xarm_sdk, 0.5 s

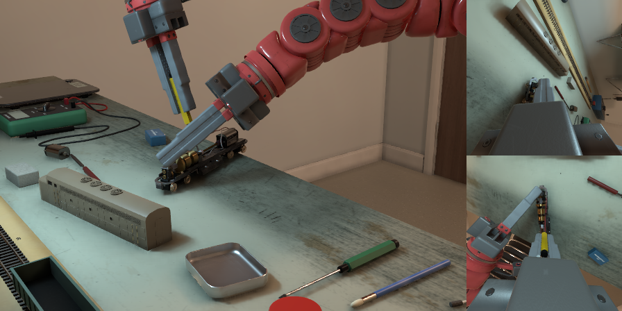R 592 -246 947, -14 28 -95, 24 -92 -30, 10. L 654 -185 899, 79 -22 -57, 44 -45 78, 0. Camera 991 447 1140, -54 -78 -32, -82 58 -3
right.set_servo_cartesian([592.5, -246.1, 946.7, -162.3, 3.6, 15.9])
right.set_gripper_position(105)
left.set_servo_cartesian([653.6, -185.2, 899.1, 126.1, -14.9, 63.6])
left.set_gripper_position(0)

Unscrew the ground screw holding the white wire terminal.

right.set_servo_cartesian([595.1, -250.7, 944.0, -162.4, 3.6, 16.0])
right.set_gripper_position(6)
left.set_servo_cartesian([653.6, -185.4, 897.8, 126.3, -14.9, 63.5])
